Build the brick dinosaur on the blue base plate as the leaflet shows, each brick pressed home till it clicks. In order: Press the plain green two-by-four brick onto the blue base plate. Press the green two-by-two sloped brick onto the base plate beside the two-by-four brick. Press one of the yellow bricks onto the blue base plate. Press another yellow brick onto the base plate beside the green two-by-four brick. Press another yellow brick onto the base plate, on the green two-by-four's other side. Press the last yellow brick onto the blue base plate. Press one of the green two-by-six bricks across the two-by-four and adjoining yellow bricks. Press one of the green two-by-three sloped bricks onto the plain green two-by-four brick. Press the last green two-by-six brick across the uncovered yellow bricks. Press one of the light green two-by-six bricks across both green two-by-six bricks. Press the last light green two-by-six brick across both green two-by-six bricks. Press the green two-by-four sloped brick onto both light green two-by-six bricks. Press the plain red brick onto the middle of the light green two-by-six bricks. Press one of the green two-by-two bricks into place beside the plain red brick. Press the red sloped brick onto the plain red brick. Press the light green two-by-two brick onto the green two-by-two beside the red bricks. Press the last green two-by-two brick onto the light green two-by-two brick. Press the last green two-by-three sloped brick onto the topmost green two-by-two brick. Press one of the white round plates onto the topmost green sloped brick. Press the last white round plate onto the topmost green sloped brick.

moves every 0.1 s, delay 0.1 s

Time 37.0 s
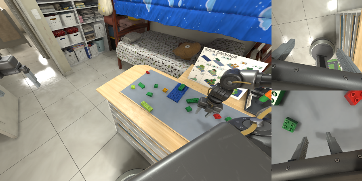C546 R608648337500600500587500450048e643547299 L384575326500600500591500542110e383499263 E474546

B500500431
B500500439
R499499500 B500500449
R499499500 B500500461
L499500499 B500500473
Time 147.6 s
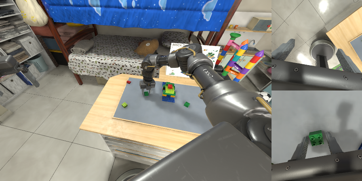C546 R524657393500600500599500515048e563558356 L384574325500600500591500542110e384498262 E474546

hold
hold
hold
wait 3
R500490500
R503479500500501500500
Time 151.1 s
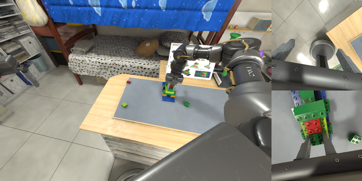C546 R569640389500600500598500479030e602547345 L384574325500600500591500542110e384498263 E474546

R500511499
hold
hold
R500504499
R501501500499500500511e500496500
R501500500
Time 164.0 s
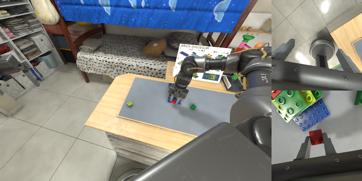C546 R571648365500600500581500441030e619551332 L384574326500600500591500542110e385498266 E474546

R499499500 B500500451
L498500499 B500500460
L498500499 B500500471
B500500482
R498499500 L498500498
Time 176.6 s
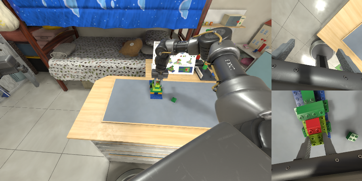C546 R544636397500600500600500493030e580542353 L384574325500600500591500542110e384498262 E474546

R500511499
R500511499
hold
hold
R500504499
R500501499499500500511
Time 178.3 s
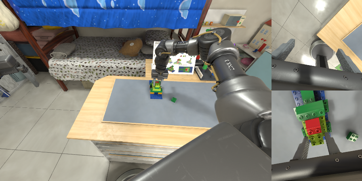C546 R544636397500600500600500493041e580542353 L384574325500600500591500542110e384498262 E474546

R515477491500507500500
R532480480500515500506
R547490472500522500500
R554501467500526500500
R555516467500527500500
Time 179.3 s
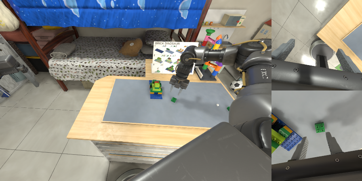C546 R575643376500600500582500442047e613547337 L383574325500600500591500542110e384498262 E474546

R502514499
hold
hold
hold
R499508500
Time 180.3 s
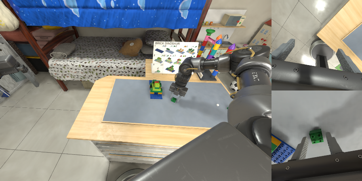C546 R576656376500600500581500442047e611553339 L384574325500600500591500542110e384498262 E474546

hold
hold
hold
R500500500500500500471
hold
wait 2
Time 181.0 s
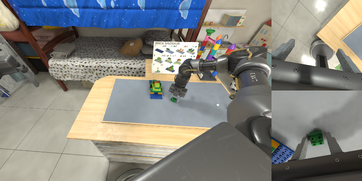C546 R576657376500600500581500442038e611553339 L384574325500600500591500542110e384498262 E474546

hold
hold
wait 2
R500490500
R498479501500499500500
R489465506500495500500
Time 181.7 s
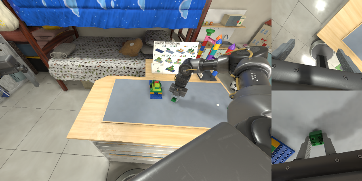C546 R576654376500600500581500442030e612552338 L384574325500600500591500542110e384498262 E474546

R478458513500489500500
R465453521500484500500e474474515
R459453526500480500500e464473519
R454456528500478499500e457473520
R452460529500477500500e452474519
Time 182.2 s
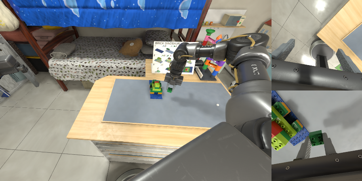C546 R563635385500600500592500461030e604543343 L384574325500600500591500542110e384498262 E474546

R453471528500477500500e449481518
R459483525500479500500
R472501517500486500500
R485511510501493500500
R496512503
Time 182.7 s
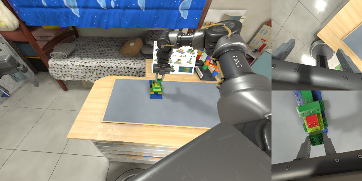C546 R544627396500600500600500493030e581537352 L384574325500600500591500542110e384498262 E474546

R500505501
hold
hold
hold
R499505500
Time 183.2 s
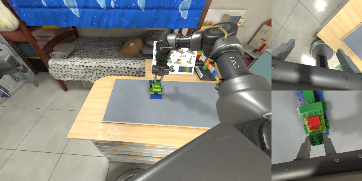C546 R544628397500600500600500493030e581537352 L384574325500600500591500542110e384498262 E474546

R500510500
R500509499
R501504499500499500500
R501501500
hold
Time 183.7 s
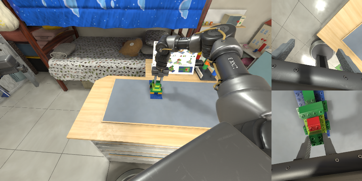C546 R544631397500600500600500494030e580539352 L384574325500600500591500542110e384498262 E474546

R500501501
R499502501
R499506500
R500510500
R500511500
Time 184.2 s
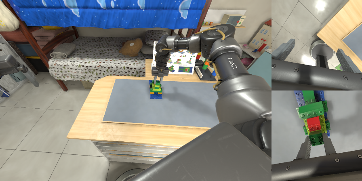C546 R544631397500600501600500494030e580539353 L384574325500600500591500542110e384498263 E474546

hold
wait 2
R500504500
R500501500499500500511
R500500500
hold
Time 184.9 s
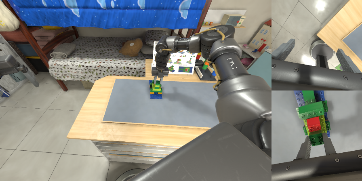C546 R544631397500600500600500494030e580539353 L384574325500600500591500542110e384498263 E474546

R500499499
hold
hold
hold
hold
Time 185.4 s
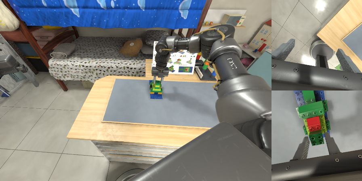C546 R544631397500600500600500494041e580539353 L384574325500600500591500542110e384498262 E474546

R500489500
R503480498
R520476493
R541483486500500500506
R560493481500499500500
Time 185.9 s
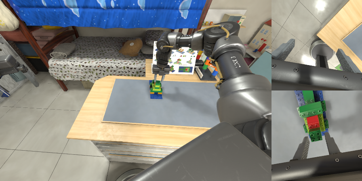C546 R546626396500600500600500494041e583536351 L384574325500600500591500542110e384498262 E474546

R568501478e559500474
R570506476e559504470
R569507476500499500500e556507467
R568508476
R570509476
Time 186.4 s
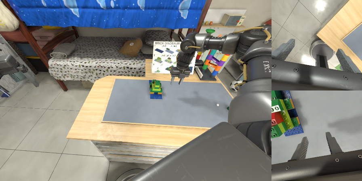C546 R580626384500600501600500496047e615538334 L384574325500600500591500542110e384498262 E474546

R570510477500499500500
R570512477
R569512477
R568513477499499499500
R568513477
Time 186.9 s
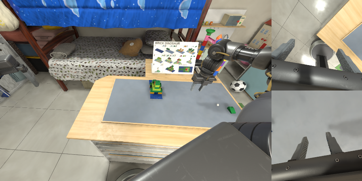C546 R613631372499600500600501497047e634548316 L383574325500600500591500542110e384498262 E474546

R569514477500499499500
R569514477500499500500
R569515477e514511474
R569516477500499499500e510503481
R567517478e507500488
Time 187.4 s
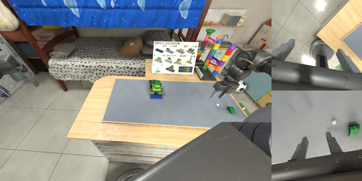C546 R646638360499600500600501499047e642556302 L383574325500600500591500542110e383498262 E474546

R561517480500499499500e502500497
R554517483500499499500
R539515490
R525513494501499499500
R511507497
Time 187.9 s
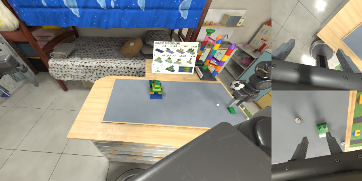C546 R671646352499600500600501500047e641556303 L383574325500600500591500542110e384498262 E474546

R504502499
hold
hold
hold
hold
hold
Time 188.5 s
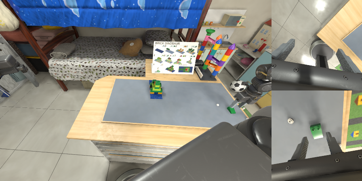C546 R673647351500600500600500501047e641556303 L384574325500600500591500542110e384498262 E474546

R499500500
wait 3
R500508503
R501517505
R501522505
R500520503
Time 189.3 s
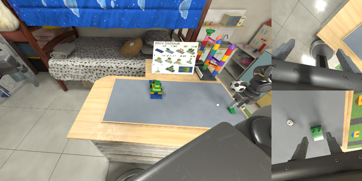C546 R673651353500600500600500501047e639557307 L384574325500600500591500542110e384498262 E474546

R500515501
R500509499
hold
hold
hold
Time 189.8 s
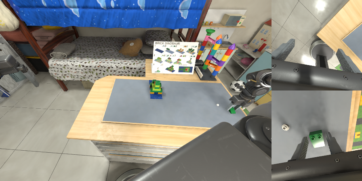C546 R673657353500600500600500501047e639557309 L384574325500600500591500542110e384498262 E474546

R500500500500500500471
R500500500
hold
hold
hold
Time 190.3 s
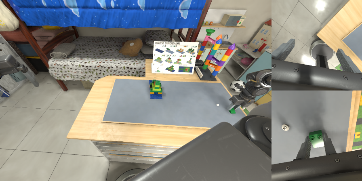C546 R673657353500600500600500501031e638557309 L384574325500600500591500542110e384498262 E474546

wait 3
R500489500
R497478501
R481470506
R462469511
R445470517499500500500
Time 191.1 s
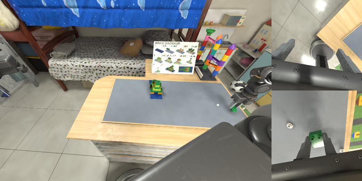C546 R669649354500600501600500500031e641556304 L383574325500600500591500542110e384498262 E474546

R437473520499501500500
R431476522
R430479523
R430481522500501501500
R431482522
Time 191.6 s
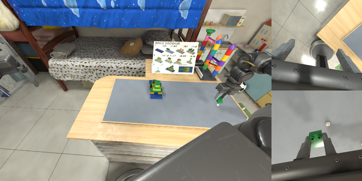C546 R639637365501600500600499500031e639553308 L384574325500600500591500542110e384498262 E474546

R430482522500502501500
R430483522
R429485522e471483537 Le500500500
R429485522e465476539
R430484522500501500500e459472540
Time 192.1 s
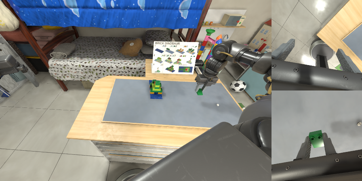C546 R605629376500600500600500498031e627546324 L384574325500600500591500542110e384498262 E474546

R430486522500502500500e457474537
R429487522e451477537
R430488523500501501500e447481535
R430490522500501501500
R431493522
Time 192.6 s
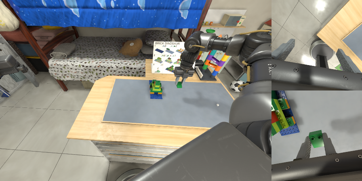C546 R572623387500600500600500495031e604536342 L384574325500600500591500542110e384498262 E474546

R435495520500501500500
R444499518500501500500
R459504513
R474508508
R489507503
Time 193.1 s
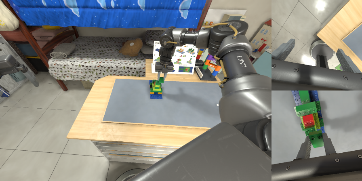C546 R546622396500600500600500494031e582536351 L384574325500600500591500542110e384498262 E474546

hold
R501500500
hold
hold
R500505500
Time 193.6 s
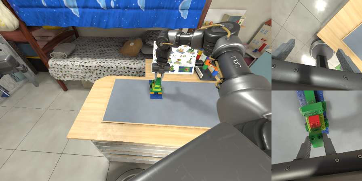C546 R544623397500600500600500494031e581537352 L384574325500600500591500542110e384498262 E474546

R500509500
R500509499
R501504499
hold
R501501500
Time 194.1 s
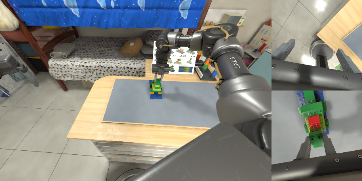C546 R544626397500600500600500494031e581538352 L384574325500600500591500542110e384498262 E474546

R500501501
R499502501
R499506500
R500511500
R500511500
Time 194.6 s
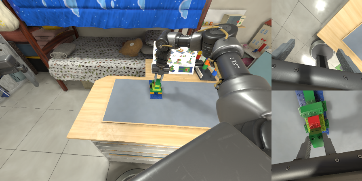C546 R544627397500600501600500494031e581539353 L384574325500600500591500542110e384498263 E474546

hold
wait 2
R500504500
R500501500499500500511
R500500500
hold
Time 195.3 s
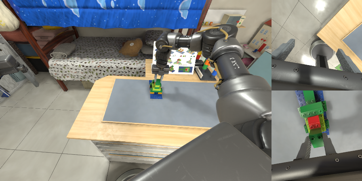C546 R544626397500600500600500494031e581539352 L384574325500600500591500542110e384498262 E474546

hold
hold
hold
hold
hold
hold
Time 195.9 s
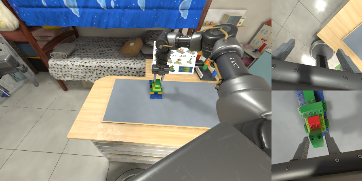C546 R544626397500600500600500494042e581539352 L384574325500600500591500542110e384498262 E474546

hold
R500499499
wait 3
R500490500
R503480499500502500500e504484496
R519476495500508500500e518479491
R539480489500515500490e536483485
R557491484500522500500e552495480
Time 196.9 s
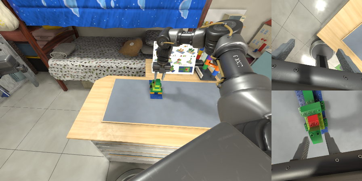C546 R546621396500600500600500490042e583534351 L384574325500600500591500542110e384498262 E474546

R566502482500526500500e557507477
R571510481500528500500e557512474
R569513481500527500500
R568514480499527500500
R567515480500527500500
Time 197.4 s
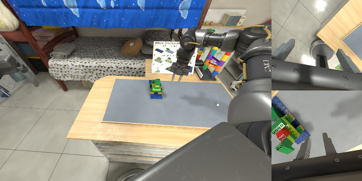C546 R579622386500600500585500447032e613538336 L384574325500600500591500542110e384498262 E474546

R567517481500527500500
R568518481500527500500
R568519482500527500500
R566520482500526499500
R566521481500526499500
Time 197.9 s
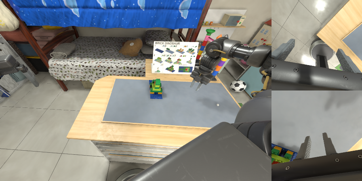C546 R611630377499600500553501415032e631547320 L383574325500600500591500542110e384498262 E474546

R566521481500526499500
R566522482500526500500
R565523483500526500500
R559524484500523499500
R550523486500519499500
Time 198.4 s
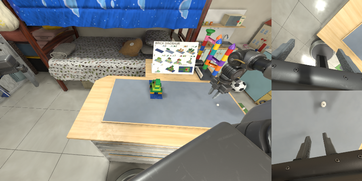C546 R643641367499600500512500401032e638553310 L383574325500600500591500542110e384498262 E474546

R535519490500514499500
R522515494500509500500
R510508497
hold
R500500500
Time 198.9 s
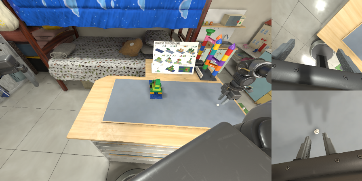C546 R656649363499600500495500400032e638555310 L384574325500600500591500542110e384498262 E474546

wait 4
R499500500
R499500500500501500500
hold
hold
R500509500
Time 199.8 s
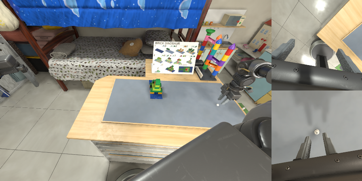C546 R656649364500600500494500400032e637555311 L384574325500600500591500542110e384498262 E474546

R500517500
R500522499
R500520500
R500515500
R500508500
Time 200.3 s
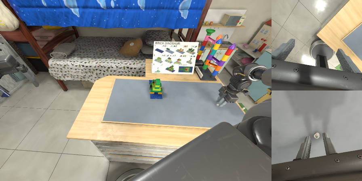C546 R656657364500600500494500400032e635556314 L384574325500600500591500542110e384498262 E474546

R500503499
hold
hold
R500500500500500500475
hold
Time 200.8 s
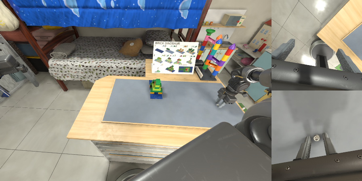C546 R656658364500600500494500400032e635556314 L384574325500600500591500542110e384498262 E474546

hold
hold
hold
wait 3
R500489500
R497478501
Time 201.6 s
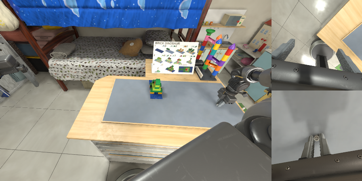C546 R656658364500600500494500400015e635556314 L384574325500600500591500542110e384498262 E474546

R482468505
R464466509
R448466515
R439469518
R434473520
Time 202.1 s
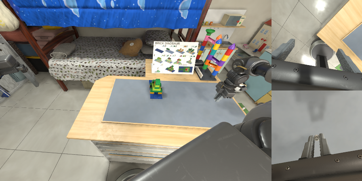C546 R642643368500600501494500400015e637553312 L383574325500600500591500542110e384498263 E474546

R432475520
R431476519
R432477519500500500500
R431478520e471483532
R431480520e466480534
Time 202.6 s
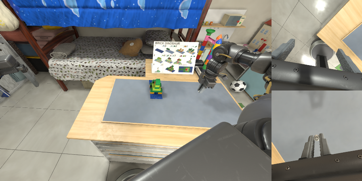C546 R613633377500600500494500400015e630549321 L384574325500600500591500542110e384498262 E474546

R431480521e460475535
R431481519e456476534
R431481519e452476532
R431483519e449480530
R431485520
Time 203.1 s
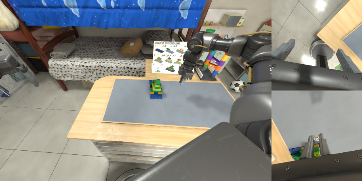C546 R576622388501600500494500400015e606536341 L384574325500600500591500542110e384498262 E474546

R431487520
R436492519
R443496516e446491517
R459502512e458493511
R476505507
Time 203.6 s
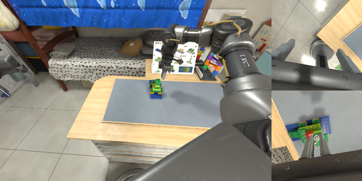C546 R548618397500600500494500400015e584533350 L384574325500600500591500542110e384498262 E474546

R489506503
hold
hold
hold
R500499500
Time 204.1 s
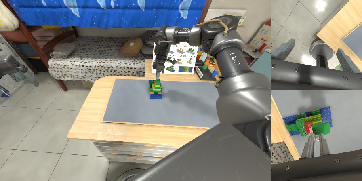C546 R542620399500600500494500400015e577533352 L383574325500600500591500542110e384498262 E474546

R500502500
R500507501
R500510500
hold
hold
